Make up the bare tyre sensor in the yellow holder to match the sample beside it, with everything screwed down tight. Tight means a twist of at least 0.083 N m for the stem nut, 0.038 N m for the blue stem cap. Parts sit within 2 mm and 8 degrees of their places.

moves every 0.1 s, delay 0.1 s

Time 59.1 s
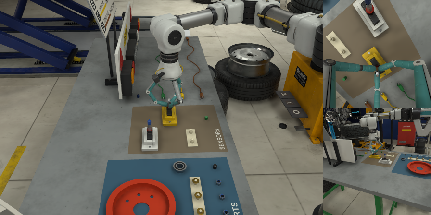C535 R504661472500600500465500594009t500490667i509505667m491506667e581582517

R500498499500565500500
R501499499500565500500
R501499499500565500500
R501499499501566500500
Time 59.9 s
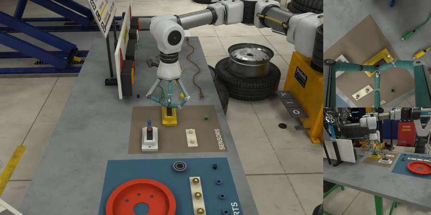C535 R504661472500600500594500533009t500490667i509505667m490506667e581582517

R501499499500565500500
R501499499500565500500
R502499499500565500500
R502499499501566500500e500499500
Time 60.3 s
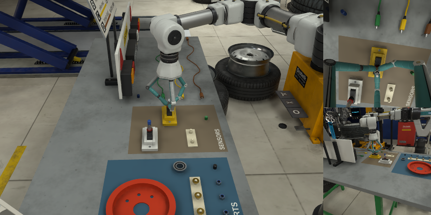C535 R504661472500600500590500456009t500490667i509505667m490506667e581582517

R501498499501566500500
R501498499500565500500
R501499499500565500500
R502499499500565500500
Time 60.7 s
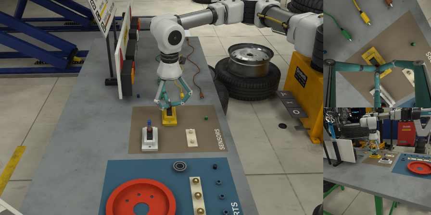C535 R504661472500600500531500405009t500490667i509505667m490506667e581581517

R502499499500565500500
R501499498500565500500e500499500
R501499499500565500500
R501498499500562500500
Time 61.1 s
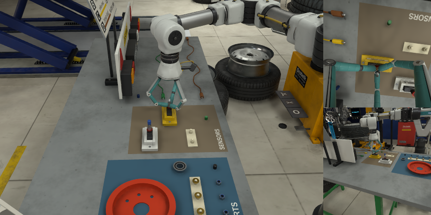C535 R504661472500600500454500411009t500490667i509505667m490506667e581582517

R501499499500543500500
R501498499500522500500t500503499i495498496
Rt500502500i496498497m504497498
Ri496499498m504498498
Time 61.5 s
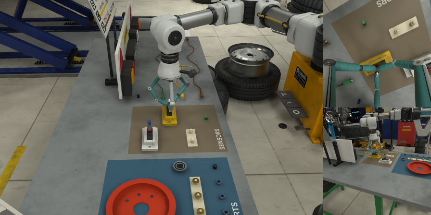C535 R504661472500600500418500443009t500490667i509505667m490506667e581582517

hold
Rt500502499i497499498m503498498
R501499499t500501500i499499500m501499500
R501499499500496500500t500499500i501500500m499500500
R501499499500478500500t500498500m499501500
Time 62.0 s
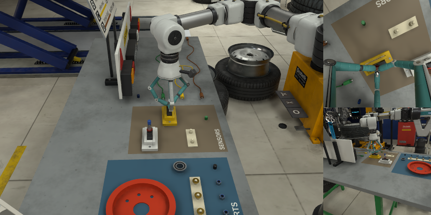C535 R504661472500600500418500443009t500489668i509505667m490506668e581582517

R501499499500457500500t500498500i502501500m498501500
R501499499500442500500t500497500i502501500m498501500
R501498499500436501500t500497500i503502500m498501500e502497501
R501498499500435501500
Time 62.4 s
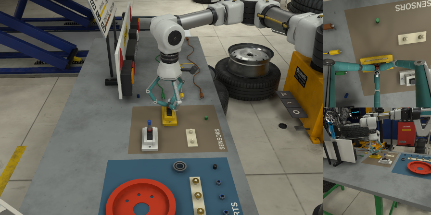C535 R504661472500600500448500415014t500487668i511506667m488507668e581582517

R501498500500435501500
R501499500501435500500
R501499500501435500500
R501498499501435500500
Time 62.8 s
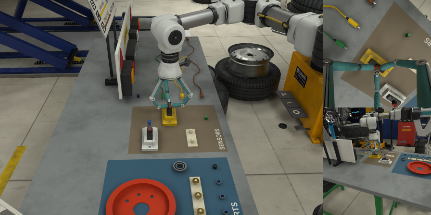C535 R504661472500600500524500403018t500485668i513508667m487507668e581581517

R501498499500435500500
R501498498500435500500
R500499499500435500500
R500499499500435500500e499496500
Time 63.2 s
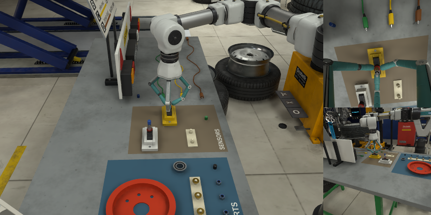C535 R504661473500600500586500449018t500485668i513508667m487507668e581582517

R500498499500435500500
R501498498500435500500
R502499498500435500500
R501499498500434500500
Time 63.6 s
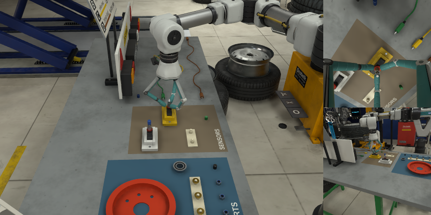C535 R504661472500600500597500526018t500485668i513508667m487507668e581581517

R501498499500434501500
R501498499500435501500
R501498499500435500500t500500499
R501499499500435500500
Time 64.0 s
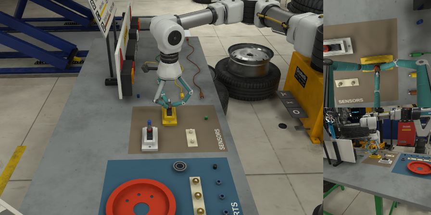C535 R504661472500600500549500587018t500485668i513508667m487507668e581581517

R501499499500435500500
R501499499500435500500
R502498499500435500500e500496500
R502499498500435500500
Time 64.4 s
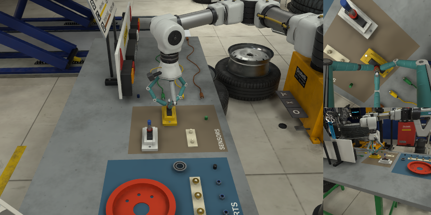C535 R504661472500600500472500596018t500485667i513508667m487507668e581582517

R501498498500435500500
R502498499500435500500
R501498499500435500500
R501499500500435500500
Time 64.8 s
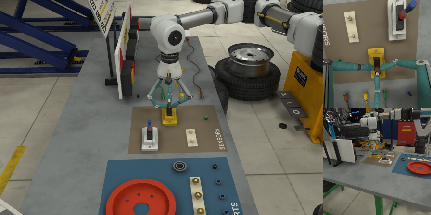C535 R504661472500600500412500547018t500485667i513508667m487507668e581581517

R501499499500438500500
R501499499500457500500
R501498499500478500500
hold
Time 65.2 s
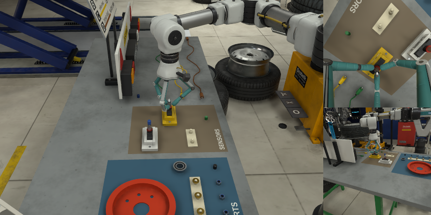C535 R504661472500600500403500477018t500485667i513508667m487507668e581581517

hold
hold
R501499499t500502500i498499500m503499499
Rt500505500i496498500m505497499
Ri496498500m504497500
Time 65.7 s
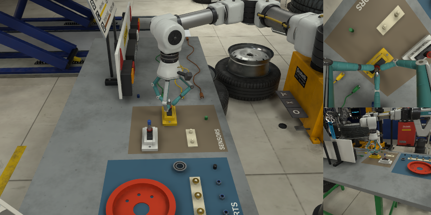C535 R504661472500600500404500472015t500486667i512507667m488507667e581581517

Rt500505500i496498500m500499500
Rt500501499i499499499m501499499
Rt500503498i496497498m505497497
R501499499501503500500t500502498i497498498m505497497
